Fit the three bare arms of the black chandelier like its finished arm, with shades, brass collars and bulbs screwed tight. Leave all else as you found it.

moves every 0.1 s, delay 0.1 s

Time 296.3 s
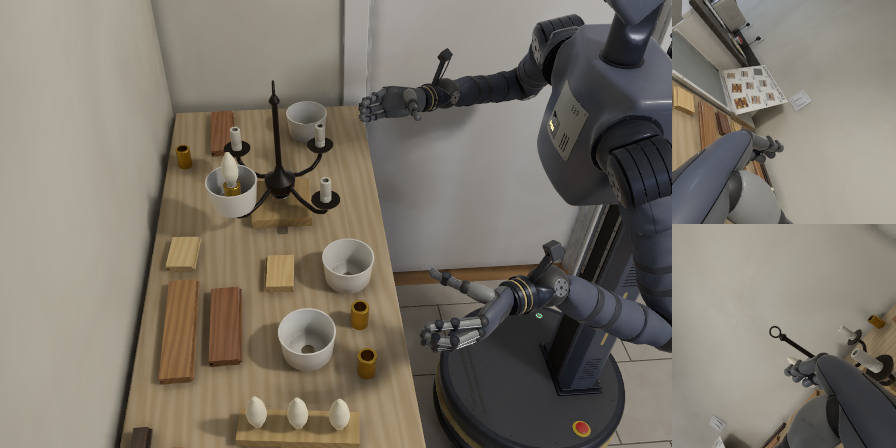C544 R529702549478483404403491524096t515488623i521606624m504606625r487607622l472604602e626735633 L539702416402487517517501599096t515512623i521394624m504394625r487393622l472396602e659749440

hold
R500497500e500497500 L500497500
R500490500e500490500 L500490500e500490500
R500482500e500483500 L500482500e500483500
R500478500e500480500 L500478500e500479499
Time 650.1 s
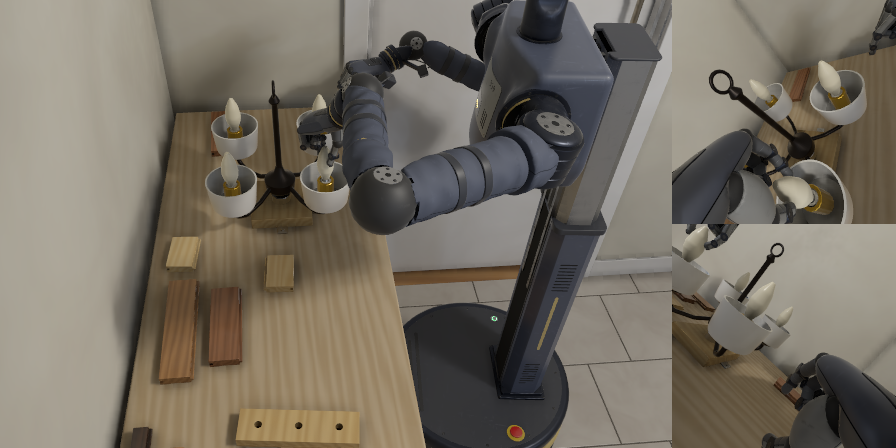C544 R507733604452585477423447464032t515514624i515579626m506544574r490540566l479539560e620730612 L494706516500600500577500436010t505472624i523438626m507455570r490458561l479459556e516652419

Lt504480498i498518495
Li496518495
L499501499t496500500i503501500
Lt496503500i505498500
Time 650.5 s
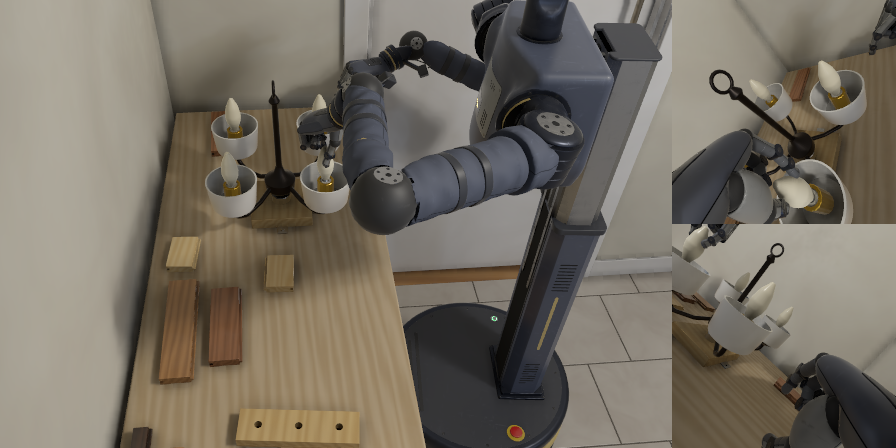C544 R507733604452585477423447464032t515514624i515579626m506544574r490540566l479539560e620730612 L494706516500600500577500436004t500467624i529442626m507455570r490458561l479459556e516652419

Lt497504500i503496499
Lt504507500i497493500
Lt511508500i489492500
Lt515508500i485493500
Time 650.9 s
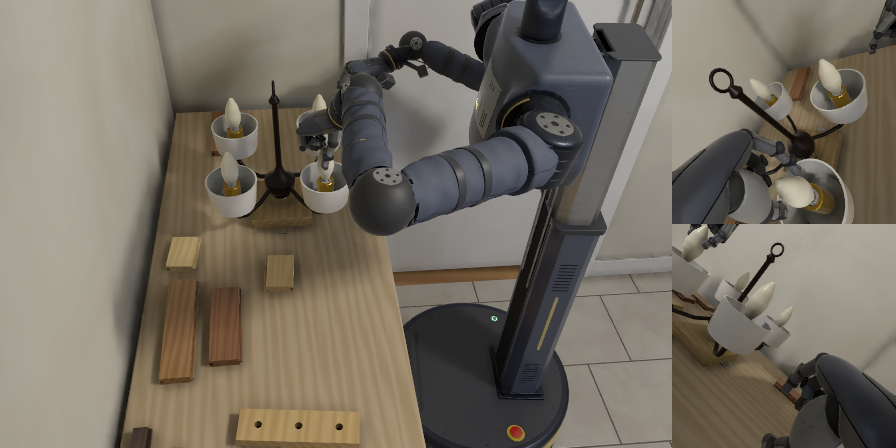C544 R506733604452585477423447464032t515514624i515579626m506544574r490540566l479539560e620730612 L494707516501600500577499436012t499473624i530436626m507455570r490458561l479459556e516652419

Lt513504500i488497500
Lt508496499i494505499
Lt504486497i499514497
Lt502482496i501518495
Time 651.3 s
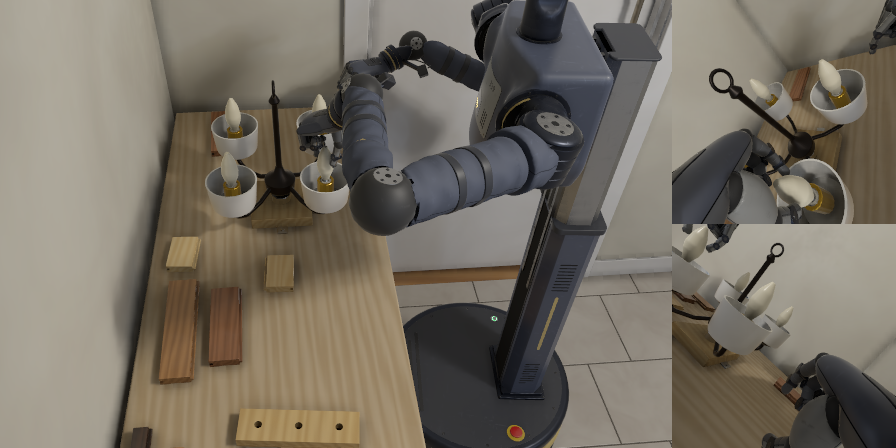C544 R507733604452585477423447464032t515514624i515579626m506544574r490540566l479539560e620730612 L494707516500600500577499436016t514476624i516434626m507455570r490458561l479459556e516652419

Lt498483496i502517495
Li503517495
L500500500t497483496i504517495
Lt498482496i505518495
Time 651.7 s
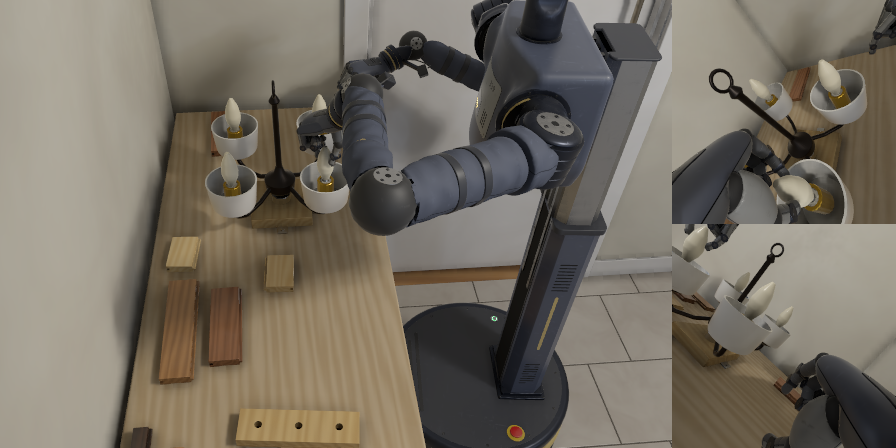C544 R507733604452585477423447464032t515514624i515579626m506544574r490540566l479539560e620730612 L494707516500600500577500436014t512474624i516436625m507455570r490458561l479459556e516652419

Lt498481496
Lt500480496i503518494
Lt501480497i501519494
Lt503480497
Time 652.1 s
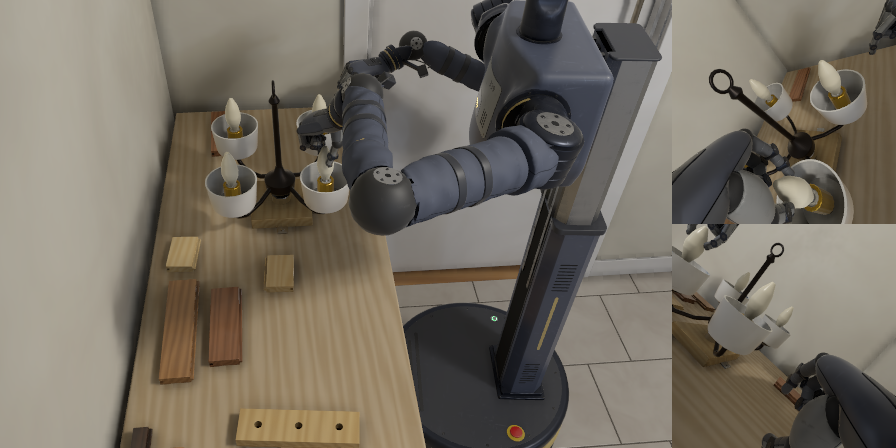C544 R507733604452585477423447464032t515514624i515579626m506544574r490540566l479539560e620730612 L494707516500600500577500436010t504471624i524438626m507455570r490458561l479459556e516652419

Li497518494
Lt497499500i503502500
Lt496502500i505499500
Lt496503501
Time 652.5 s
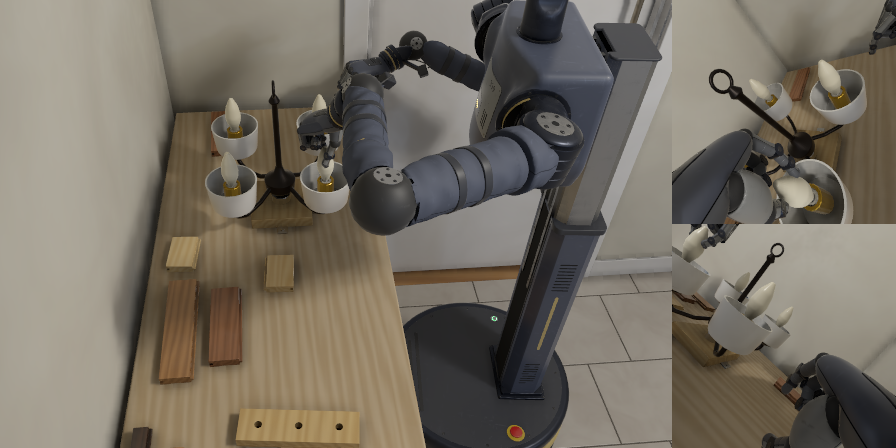C544 R507733604452585477423447464032t515514624i515579626m506544574r490540566l479539560e620730612 L494707516500600500577500436005t499468624i530441626m507455570r490458561l479459556e516652419

Lt501505501i499495500
Lt508508500i492492500
Lt515508500i486492500
Lt515507499i486494500
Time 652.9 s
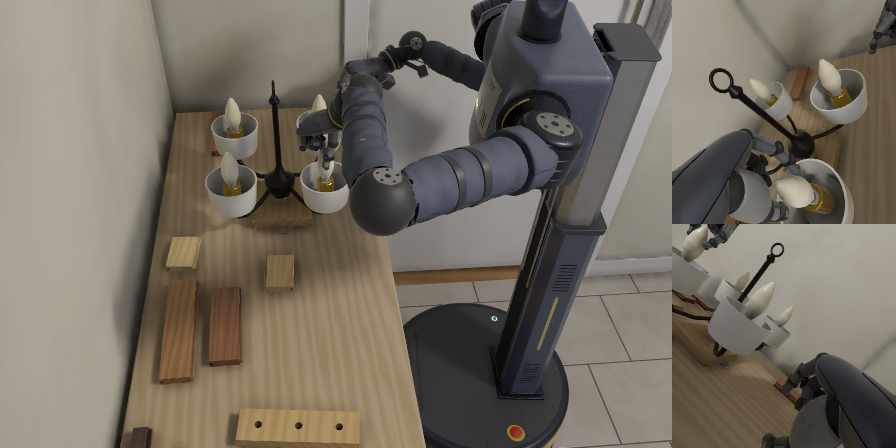C544 R507733604452585477423447464032t515514624i515579626m506544574r490540566l479539560e620730612 L494707516500600500577499436014t502474625i527435626m507455570r490458561l479459556e516652419

Lt510499499i491502499
Lt505490498i497511498
Lt503483497i501518496
Lt498483496i502518495
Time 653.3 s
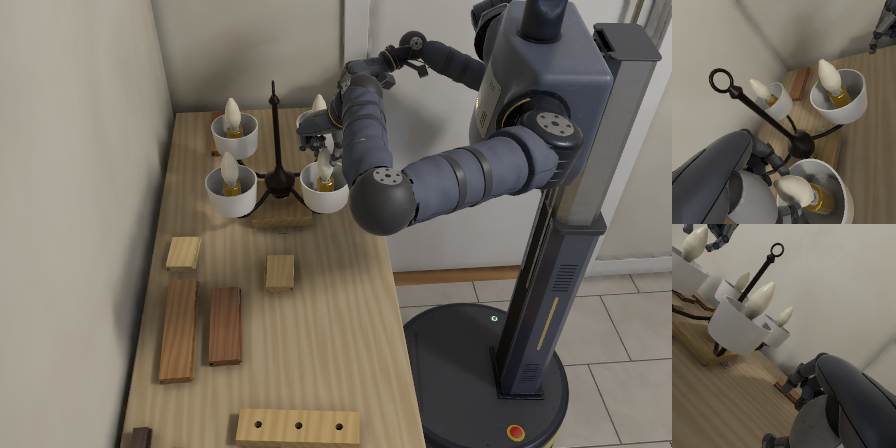C544 R507733604452585477423447464032t515514624i515579626m506544574r490540566l479539560e620730612 L494707516500600500577499436015t514475624i516435625m507455570r490458561l479459556e516652419

hold
Lt497483496i503517495
Lt498482496i504517495
Lt498481496i505517495
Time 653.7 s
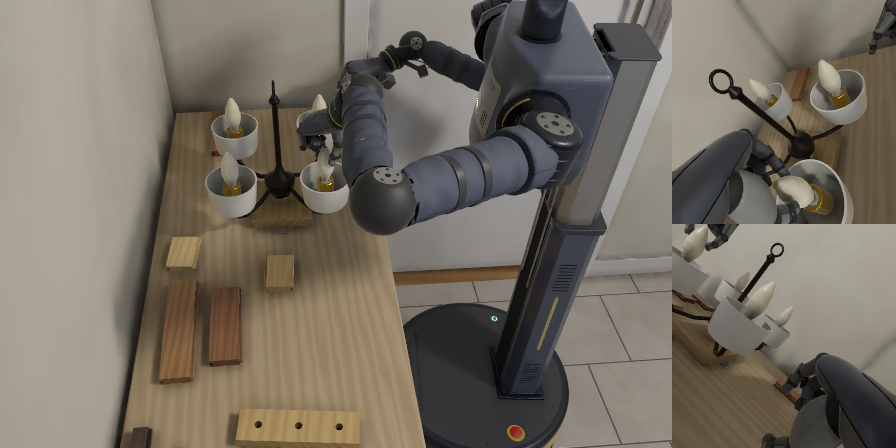C544 R507733604452585477423447464032t515514624i515579626m506544574r490540566l479539560e620730612 L494707516500600500577500436014t511474624i517436626m507455570r490458561l479459556e516652419

Lt499480496i504518494
Lt500480496i502519494
Lt502480497
Li498518494
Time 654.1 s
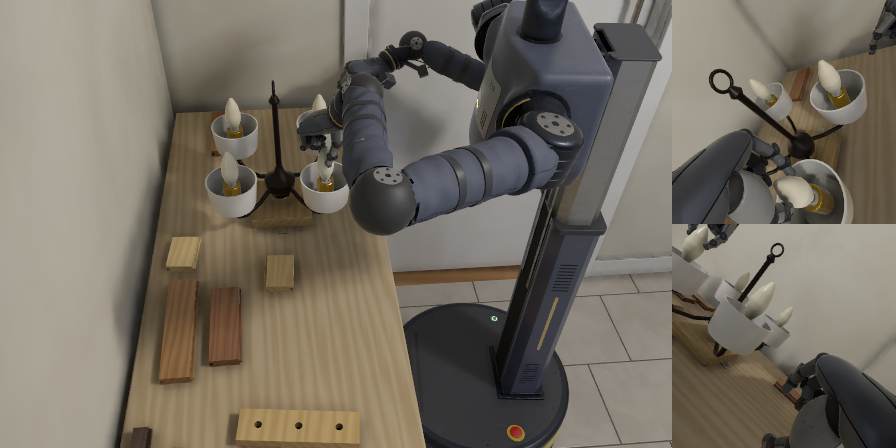C544 R507733604452585477423447464032t515514624i515579626m506544574r490540566l479539560e620730612 L494707516500600500577500436008t503470624i526439626m507455570r490458561l479459556e516652419

Lt497498501i503503500
Lt496501500i504500500
Lt496503500i504498500
Lt499504500i501497500
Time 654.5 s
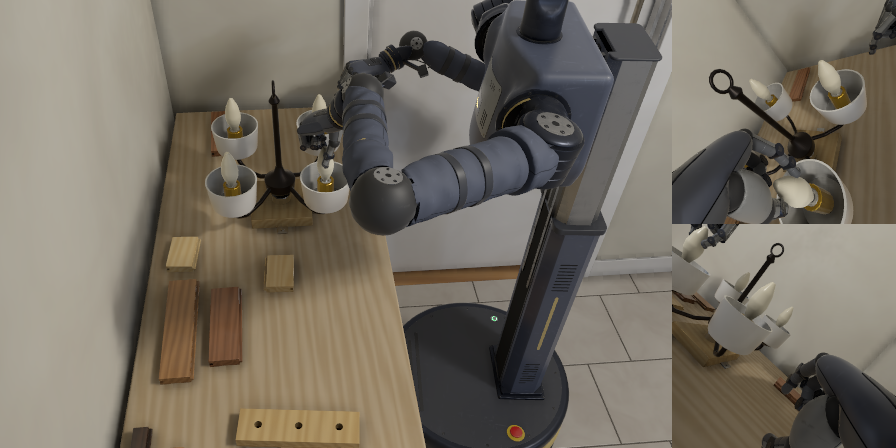C544 R507733604452585477423447464032t515514624i515579626m506544574r490540566l479539560e620730612 L494707516500600500577500436006t498468624i531441626m507455570r490458561l479459556e516652419

L500501500t505507500i495494500
Lt512509500i488492500
Lt516507500i485493500
Lt512502500i489498500
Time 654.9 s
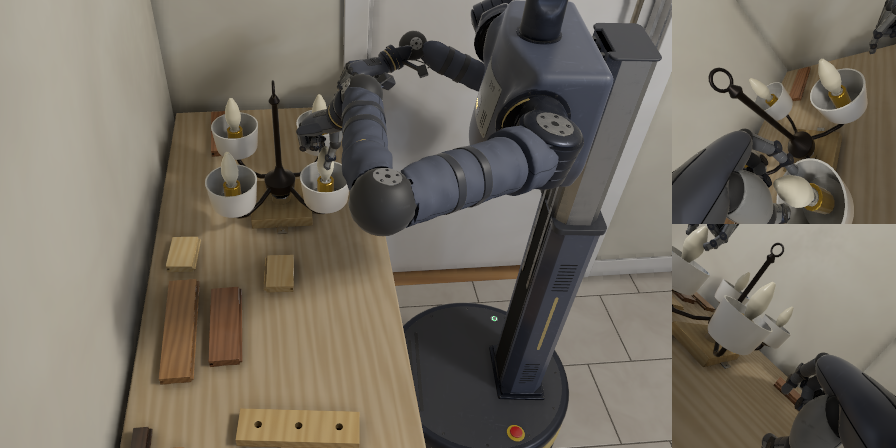C544 R507733604452585477423447464032t515514624i515579626m506544574r490540566l479539560e620730612 L494707516500600500577499436017t505476624i524433626m507455570r490458561l479459556e516652419

Lt507493499i495507499
Lt503485497i500516497
Lt502482496i502518495
Lt498483496i502517495
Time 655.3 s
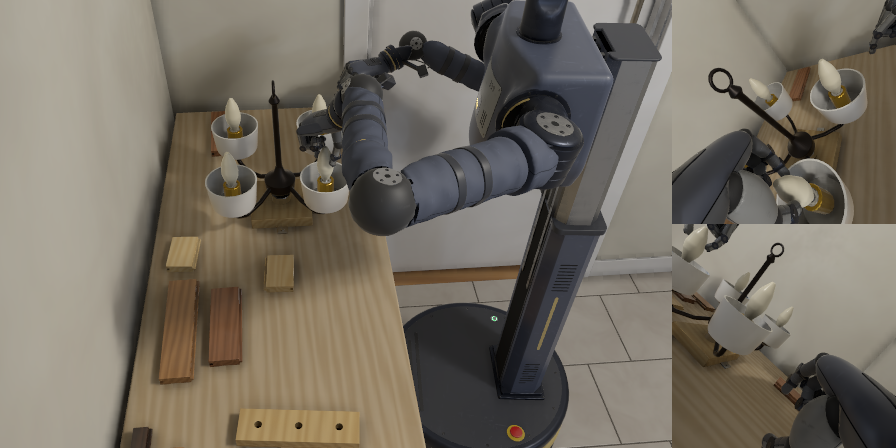C544 R507733604452585477423447464032t515514624i515579626m506544574r490540566l479539560e620730612 L494707516500600500577499436015t514475624i515435626m507455570r490458561l479459556e516652419

Li503517495
Lt498482496i504517495
Lt498482496
Lt499481496i504518494
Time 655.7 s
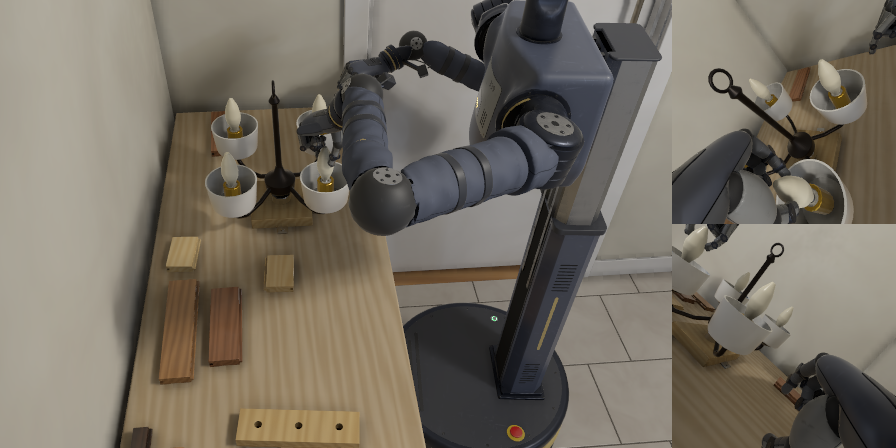C544 R507733604452585477423447464032t515514624i515579626m506544574r490540566l479539560e620730612 L494707516500600500577500436013t509474624i518436626m507455570r490458561l479459556e516652419

Lt500480496i503519494
Lt501480497i502519494
Lt504480497i499519494
Lt505481497
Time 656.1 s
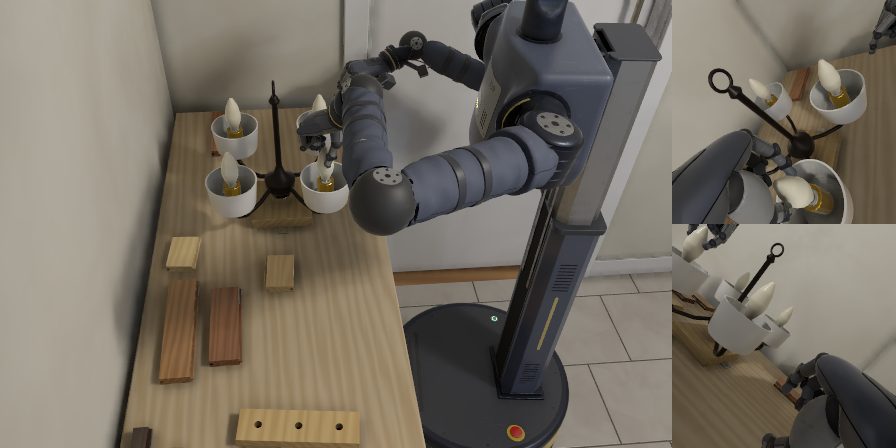C544 R507733604452585477423447464032t515514624i515579626m506544574r490540566l479539560e620730612 L494707516500600500577500436006t501469624i527440626m507455570r490458561l479459556e516652419

Lt497500500i502501500
Lt496503501i504498500
Lt497505501i503497500
Lt502506500i498494500
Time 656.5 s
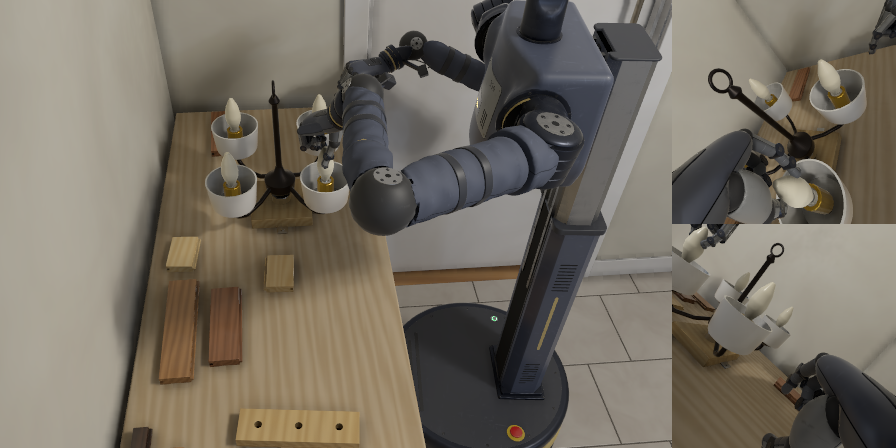C544 R507733604452585477423447464032t515514624i515579626m506544574r490540566l479539560e620730612 L494707516500600500577500436006t497469624i532441626m507455570r490458561l479459556e516652419

Lt510508500i491492500
Lt515508500i485492500
Lt514505500i486496500
Lt509498499i492503499
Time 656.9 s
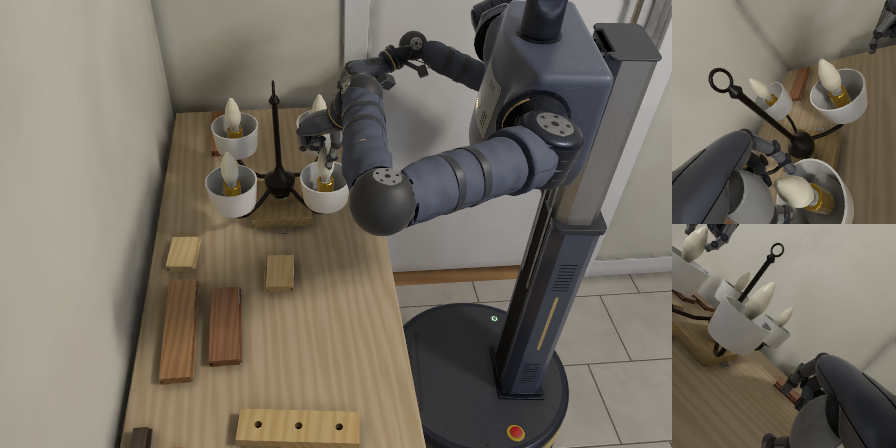C544 R507733604452585477423447464032t515514624i515579626m506544574r490540566l479539560e620730612 L494707516500600500577499436019t508477625i520432626m507455570r490458561l479459556e516652419

Lt504488498i498513498
Lt503482496i502518496
Lt499483496i503517495
Lt498483496i503517495
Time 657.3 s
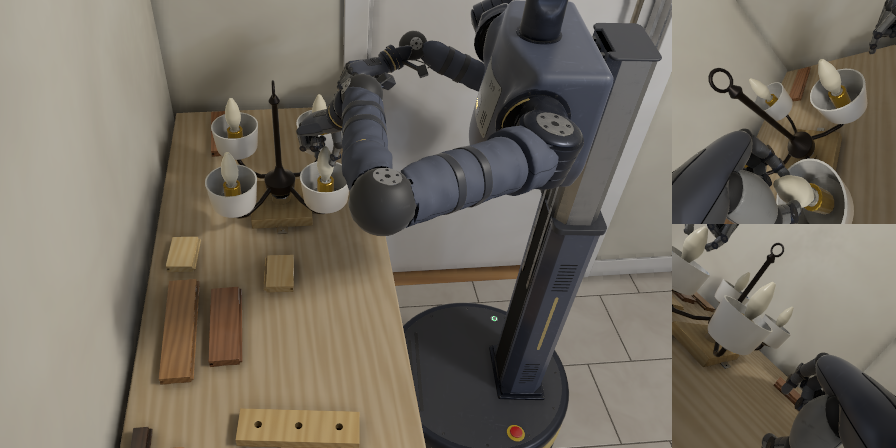C544 R507733604452585477423447464032t515514624i515579626m506544574r490540566l479539560e620730612 L494707516500600500577500436014t514475624i515436626m507455570r490458561l479459556e516652419

Li504517495
Lt498482496
Lt499481496i504517494
Lt500480496i502518494
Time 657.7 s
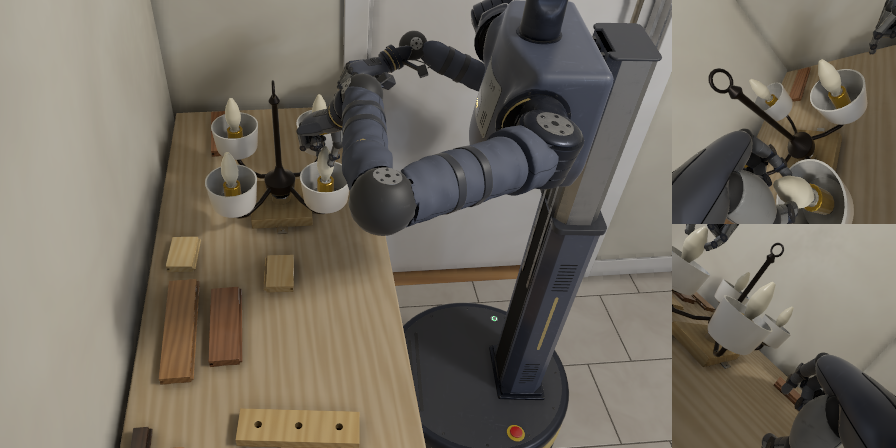C544 R507733604452585477423447464032t515514624i515579626m506544574r490540566l479539560e620730612 L494707516500600500577500436013t508473624i520437626m507455570r490458561l479459556e516652419

Lt501480497
Lt503480497i499518494
Li498518494
Lt497498500i504503500
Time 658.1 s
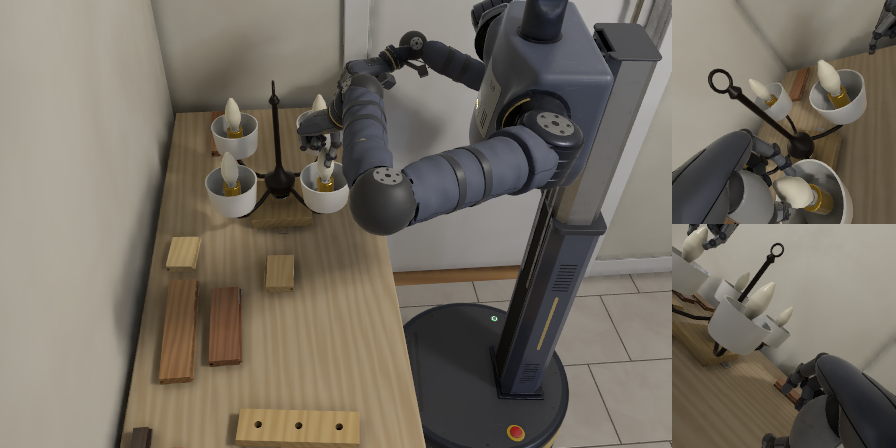C544 R507733604452585477423447464032t515514624i515579626m506544574r490540566l479539560e620730612 L494707516500600500577499436006t501469624i526440626m507455570r490458561l479459556e516652419

Lt496501500i505500500
Lt496503500i505499500
Lt500504500i501496500
Lt507508500i494493500
